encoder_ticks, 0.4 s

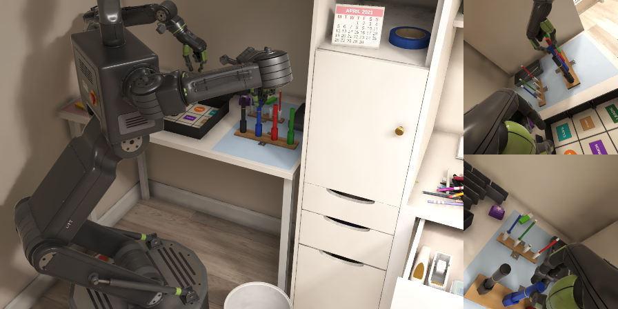R joints 106 30 -114 109 -116 48 -117, 491 -32 141, 0 0 -100, 86 50 0, 7, tips 15 36 124, 23 58 125, 6 58 125, -10 43 56, -22 42 51. L joints 55 75 -45 132 86 -67 9, 376 222 193, 0 -1 -100, -71 70 -1, 7, tips 15 -31 125, 15 -63 125, 6 -43 75, -10 -40 66, -22 -39 60. Torso joints 352. Base. Camera -401 -1419 1006, 41 73 -55, 87 -49 0
3253,2388,754,3290,727,2599,716,7,15,36,124,23,58,125,6,58,125,-10,43,56,-22,42,51,2677,2906,1536,3547,3026,1288,2152,7,15,-31,125,15,-63,125,6,-43,75,-10,-40,66,-22,-39,60,352,0,0,2048

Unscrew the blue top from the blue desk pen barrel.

3245,2291,778,3284,684,2864,1120,14,16,32,124,24,62,125,6,62,125,-10,43,56,-21,42,51,2678,2906,1537,3547,3028,1287,2152,8,14,-31,125,15,-64,125,6,-43,75,-10,-40,67,-21,-39,59,351,0,0,2048
